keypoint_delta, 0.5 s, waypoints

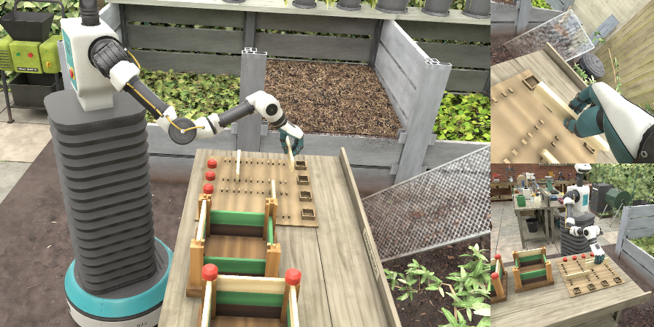R 215 872 1498, 0 100 0, 97 0 23, 7, tips 15 35 125, 21 59 126, 4 57 125, -13 53 122, -28 54 110. Base. Camera 1045, 3 53 85, 100 -5 0

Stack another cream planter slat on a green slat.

R508406384508501499493501500t501515495i499491497m500496498r501497499l500501500 B500500500
